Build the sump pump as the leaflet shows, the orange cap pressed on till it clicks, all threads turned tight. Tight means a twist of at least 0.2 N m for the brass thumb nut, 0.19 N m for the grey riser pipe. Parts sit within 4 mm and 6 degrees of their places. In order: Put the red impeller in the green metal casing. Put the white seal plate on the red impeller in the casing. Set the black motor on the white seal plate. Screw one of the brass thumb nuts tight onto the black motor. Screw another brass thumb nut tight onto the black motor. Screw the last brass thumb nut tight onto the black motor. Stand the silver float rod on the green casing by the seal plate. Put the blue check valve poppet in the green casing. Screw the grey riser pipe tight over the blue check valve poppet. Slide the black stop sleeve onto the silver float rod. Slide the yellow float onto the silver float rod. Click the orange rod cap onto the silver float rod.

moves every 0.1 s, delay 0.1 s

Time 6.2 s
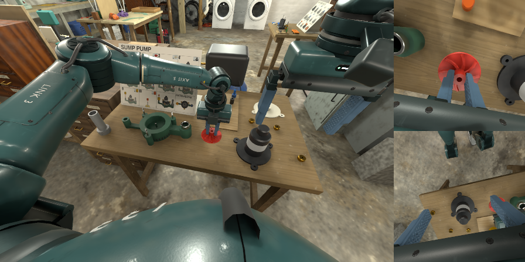C547 R544547300499600500402499521110e612505270 L514603348500600500598500482020e444530326 E512547

L451485501499496500500e455487491
L449494500499496500500
L448498502499496501500
L449500508500496501500
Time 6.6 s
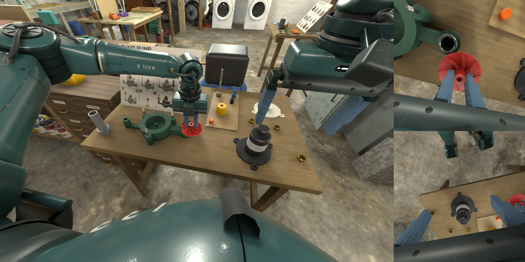C547 R544547300499600500402499521110e612505270 L493596349501600500599499488020e424525322 E512547

L451500515500496501500
L453501522499496500500
L456501528499496500500
L459502530500496501500e488501493
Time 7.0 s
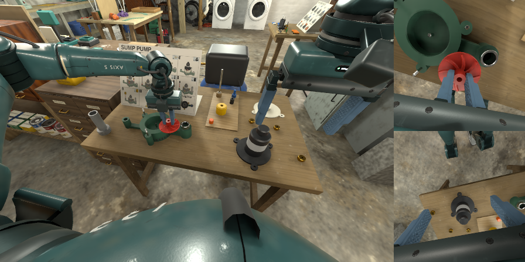C547 R544547300499600500402499521110e612505270 L472596355500600499600500494020e409527316 E512547

L463504529500497501500
L475511520501497500500
L487518510
L496514504500499501500
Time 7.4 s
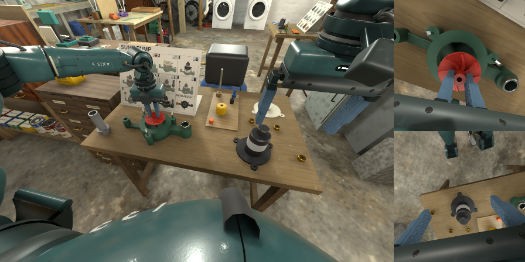C547 R544547300499600500402499521110e612505270 L457598366500600499600500499020e405528314 E512547

hold
hold
hold
L501502501501500499500
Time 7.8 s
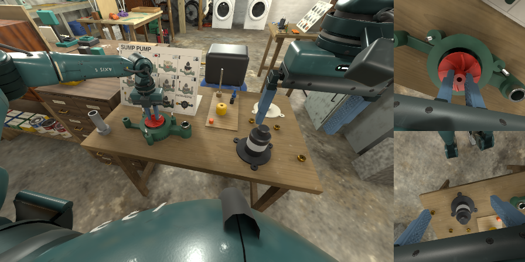C547 R544547300499600500402499521110e612505270 L456602367499600499600501500020e405530315 E512547

L501506501
L501507501
L500507501
L500508500501500500500
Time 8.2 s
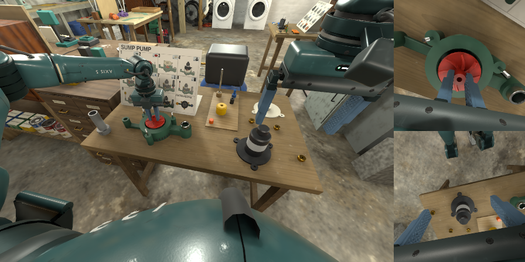C547 R544547300499600500402499521110e612505270 L456604368500600500600500500020e405531315 E512547

L500510500
L500513500
L500514499
L500512500
